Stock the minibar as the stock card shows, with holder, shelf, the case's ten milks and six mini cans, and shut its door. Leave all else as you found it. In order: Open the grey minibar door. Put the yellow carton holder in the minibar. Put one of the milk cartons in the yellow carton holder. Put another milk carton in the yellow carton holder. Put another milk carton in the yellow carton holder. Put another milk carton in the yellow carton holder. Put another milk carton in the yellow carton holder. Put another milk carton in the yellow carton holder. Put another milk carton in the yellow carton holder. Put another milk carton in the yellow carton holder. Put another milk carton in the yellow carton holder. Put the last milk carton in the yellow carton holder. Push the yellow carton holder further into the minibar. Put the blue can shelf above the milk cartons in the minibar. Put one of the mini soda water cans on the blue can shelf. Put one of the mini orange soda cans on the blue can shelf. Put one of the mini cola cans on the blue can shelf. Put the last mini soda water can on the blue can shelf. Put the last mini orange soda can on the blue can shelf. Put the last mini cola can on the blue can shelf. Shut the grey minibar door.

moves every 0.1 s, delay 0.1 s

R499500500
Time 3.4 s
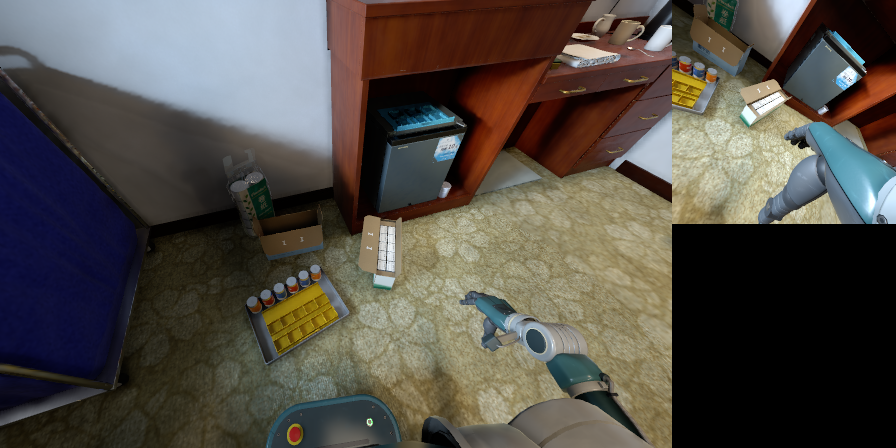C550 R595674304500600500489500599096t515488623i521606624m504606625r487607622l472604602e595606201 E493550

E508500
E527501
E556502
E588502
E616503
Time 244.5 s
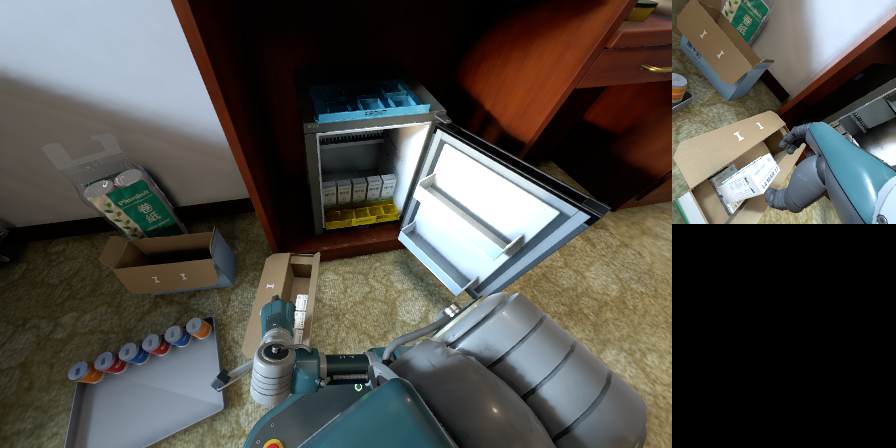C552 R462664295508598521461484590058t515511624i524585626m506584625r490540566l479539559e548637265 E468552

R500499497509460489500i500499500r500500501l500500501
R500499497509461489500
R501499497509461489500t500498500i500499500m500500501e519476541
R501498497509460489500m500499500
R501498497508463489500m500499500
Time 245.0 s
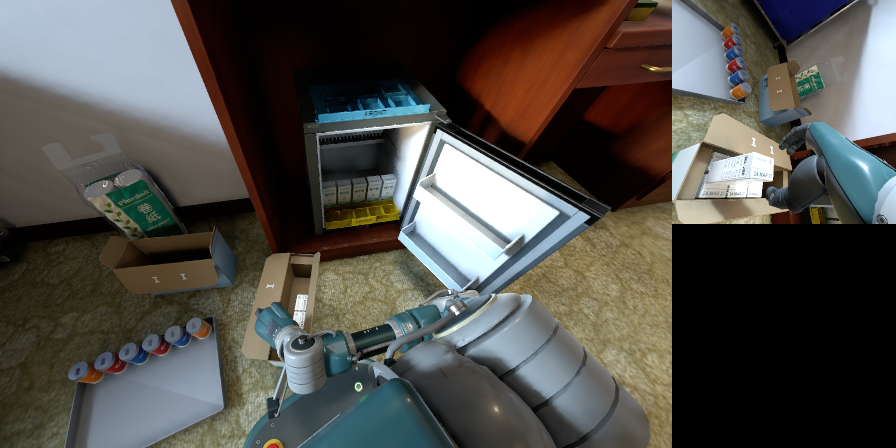C552 R461663294505590543408488536056t515511624i524583625m506583626r490540566l478539560e561628286 E468552

R500499498505477493500
R500500499
hold
hold
R499507502
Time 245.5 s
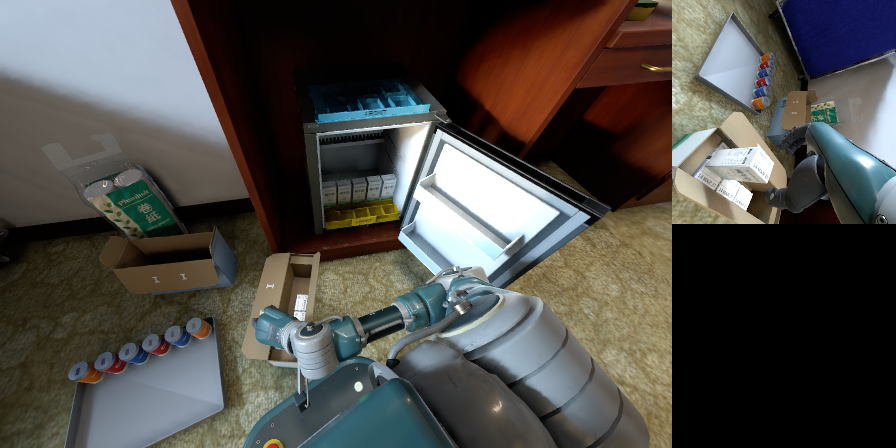C552 R461663294499587549400495508056t515511624i524582625m506582625r490540566l478539560e564621296 E468552

R497514503
R498517502
R499517500
R500517499
R500515500e500500499
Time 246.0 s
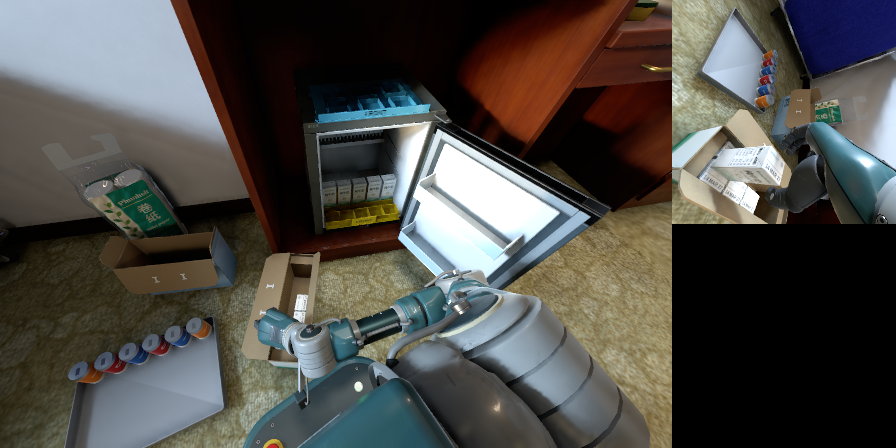C552 R461671295500587549401495509056t515511624i524582625m506582625r490540566l478539560e564622294 E468552

R500509500
hold
hold
Rt500503500i500497500m500497500
Rt500508500i500492500m500492500
Rt500512500i500488500m500488500
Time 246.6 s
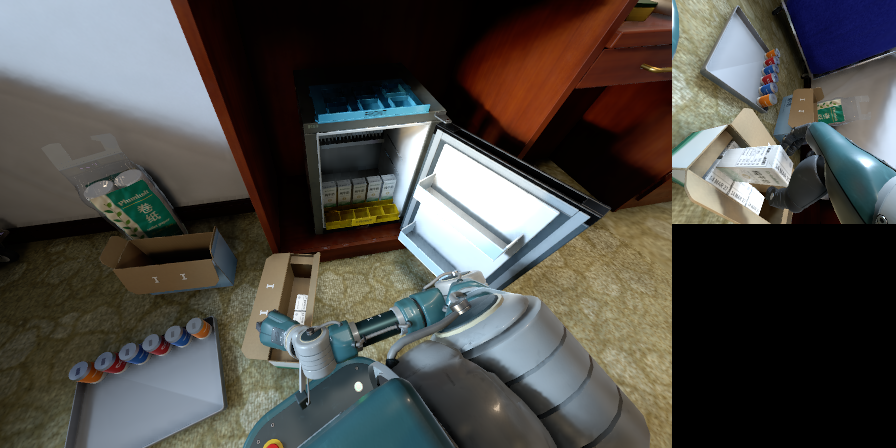C552 R461674295500587549401495509053t515512624i524581625m506581625r490540566l478539560e564622294 E468552

Rt500511500i500488500m500488500
Rt500509500i500494500m500495500
Rt500499500i500499500m500499500
Rt501514496i499493498m500493497r500500498l501500498
Rt503529491i498486496m500486494r500500497
Rt504539485i498481494m499481492l501500497
